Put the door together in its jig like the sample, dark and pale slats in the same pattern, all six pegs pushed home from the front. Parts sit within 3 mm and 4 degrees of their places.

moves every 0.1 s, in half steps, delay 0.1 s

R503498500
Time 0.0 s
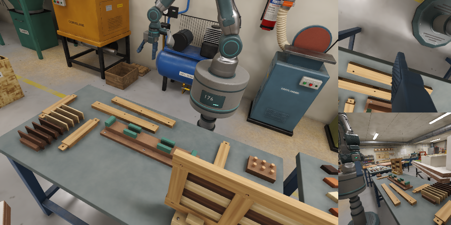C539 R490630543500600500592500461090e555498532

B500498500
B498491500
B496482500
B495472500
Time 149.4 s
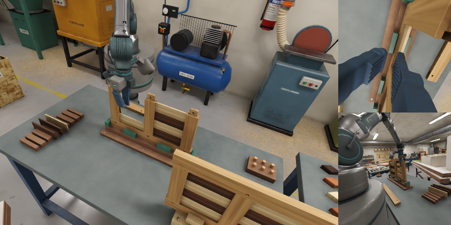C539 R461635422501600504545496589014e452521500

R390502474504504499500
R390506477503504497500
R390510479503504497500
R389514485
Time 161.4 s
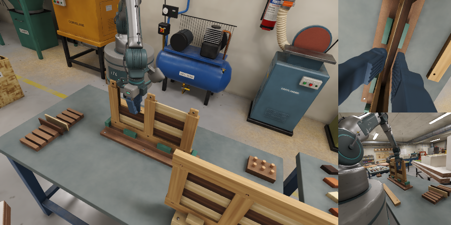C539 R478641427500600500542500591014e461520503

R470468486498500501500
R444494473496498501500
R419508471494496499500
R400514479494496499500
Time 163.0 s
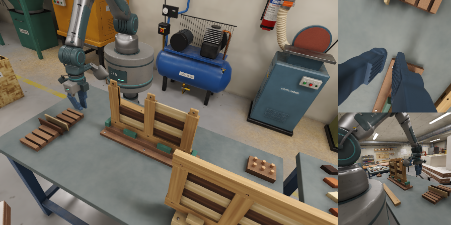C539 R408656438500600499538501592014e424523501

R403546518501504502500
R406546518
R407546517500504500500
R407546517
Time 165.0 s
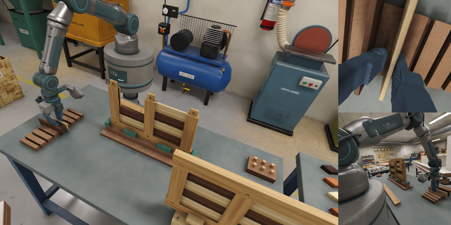C539 R377688441500600500542500591014e403547492

R501498502500500500486
hold
hold
hold
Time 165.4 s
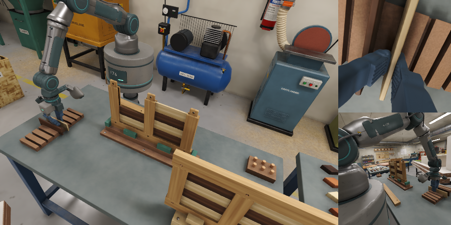C539 R377688441500600500542500591007e403548492

hold
hold
hold
hold
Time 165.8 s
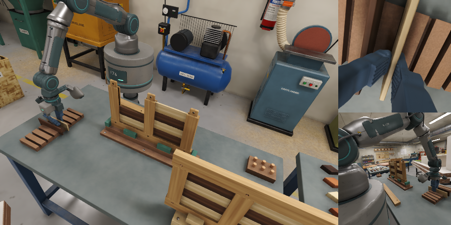C539 R377688441500600500542500591007e403548492

hold
hold
hold
R501476502
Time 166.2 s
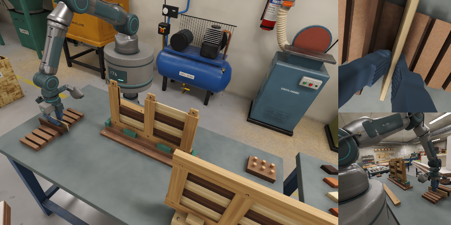C539 R377688441500600500542500591007e403548492

R503452500
R506436501
R513432500
R531424493
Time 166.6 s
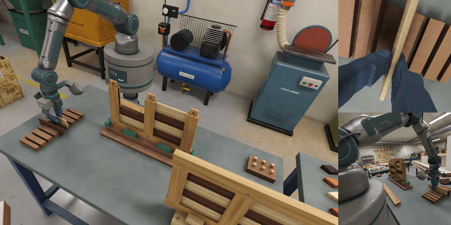C539 R377680441500600500542501591007e405542494

R551416486503500500500
R567418484
R576422482
R578426482502498499500
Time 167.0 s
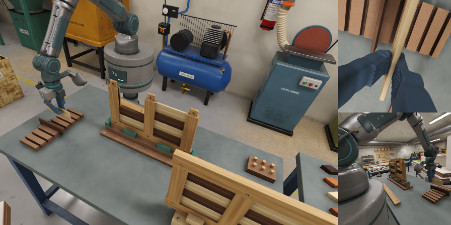C539 R389662437499600501543500590007e416528499

R578426482
R577428480502498499500
R578428482
R581428482502500499500
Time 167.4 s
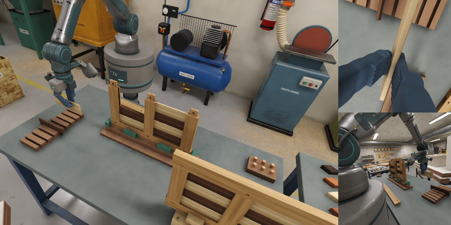C539 R403649434499600501542499591007e424522502

R581430485
R581432485
R582432487
R584432488500498500500
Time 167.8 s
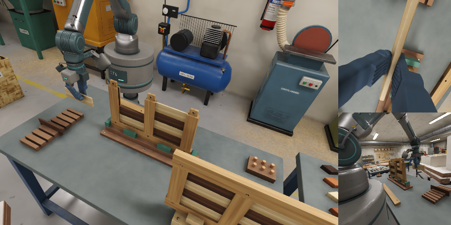C539 R420634430499600502542498591007e434516506

R584432488
R584434488
R584434488498500501500
R582434489497498503500
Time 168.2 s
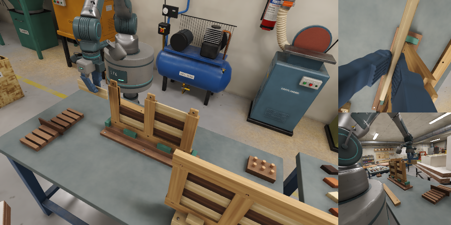C539 R441619427498600502541499591007e445511511

R585434493
R590442496497500500500
R592450499
R596464506499502496500
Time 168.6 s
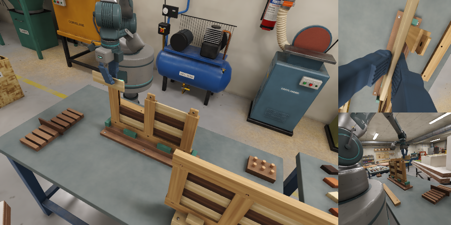C539 R459606425497600500541501591007e453509514

R594482513
R571502514499502496500
R546516512500502497500
R519514508500502497500
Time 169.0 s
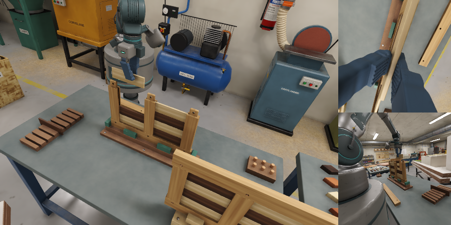C539 R477604427499600500542501591007e459509514

hold
hold
R498496504
hold
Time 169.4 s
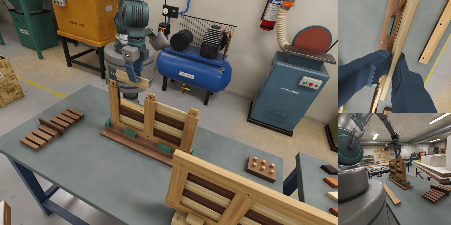C539 R478606427500600500542500591007e459509514

hold
hold
R497498503
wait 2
R498496504
hold
R498506504
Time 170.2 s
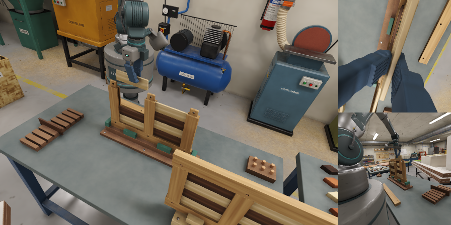C539 R478606427499600500542500591007e459509514

R498524504
R500536503
R500538503
R500534503
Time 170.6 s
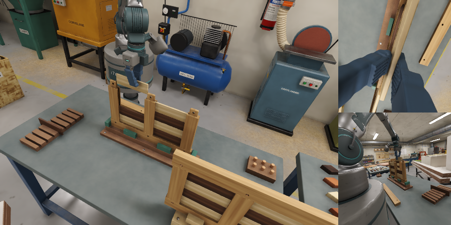C539 R478612427499600500542500591007e459510513

R498530504
R498518504
R498506504
hold
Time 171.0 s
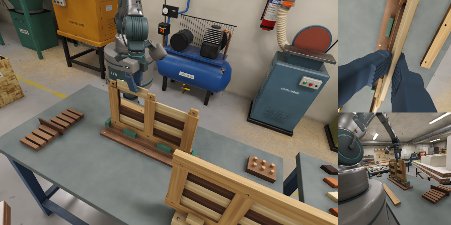C539 R478618427499600500542500591007e459512511

hold
R500522503
R500548503
R500574503
R498578501
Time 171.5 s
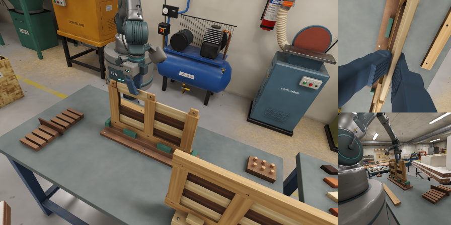C539 R478623427499600500542500591007e460514509

R498568504
R498548504
R500530503
R500520503
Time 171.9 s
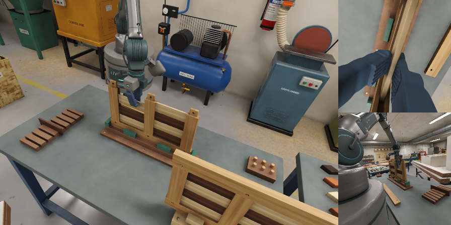C539 R478638427499600500542500591007e461520503

R500510503
hold
hold
R498496504500500500510
R497496503500500500507
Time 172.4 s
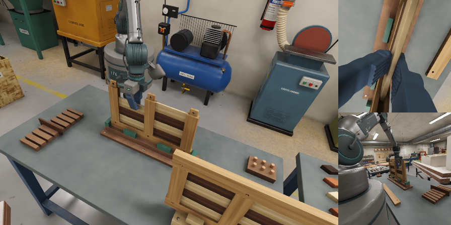C539 R478641427499600500542500591007e462521502

R498496501
hold
R500494503
R499478506
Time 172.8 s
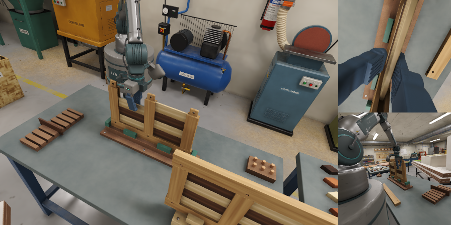C539 R478641427499600500542500591014e462521502

R497458505
R480440498499502498500
R457436486499504498500
R427454474497506497500
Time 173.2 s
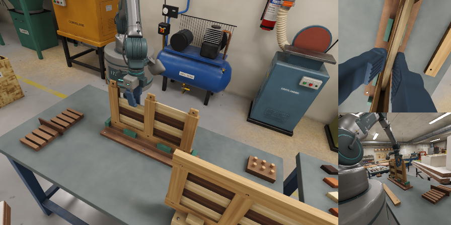C539 R476632426500600499543501590014e458516506

R404482468497508497500
R391500468496510498500
R391504471496508498500
R390506477496506498500
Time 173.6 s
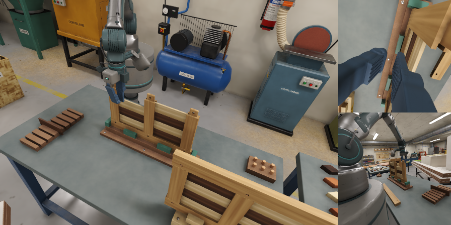C539 R456628419502600497548501587014e448517503

R389510482497506500500
R389516485497504500500
R390524489
R391534494498502501500
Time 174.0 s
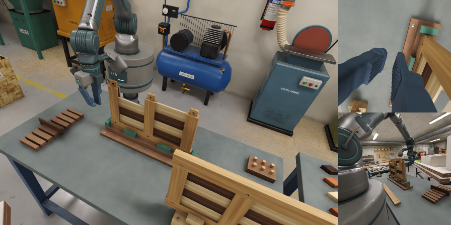C539 R433632415504600496551502586014e437521500

R395540498497504503500
R400548505
R404554512498500504500
R406560521499498506500
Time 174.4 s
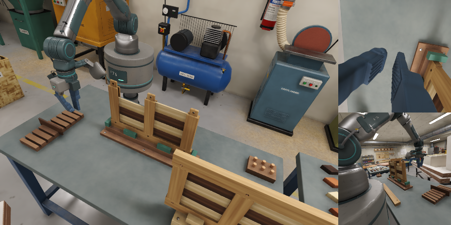C539 R413640414503600495553503585014e428526497

R410564530
R415564539501498504500
R418562545504496505500
R419562549505494503500
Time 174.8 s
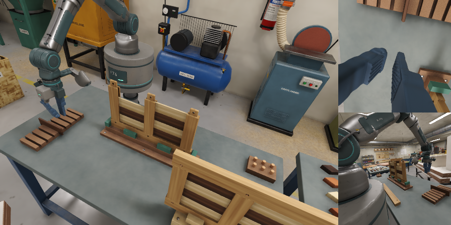C539 R394654420501600495551504586014e418532495

R420560550504494502500
R421558552503492500500
R425554551503490500500
R441546541503492500500
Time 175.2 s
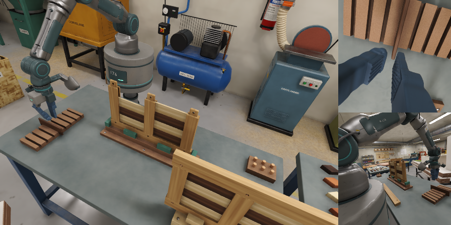C539 R375668431500600499546501589014e404541495

R460536527501494502500
R481518515
hold
R501496502
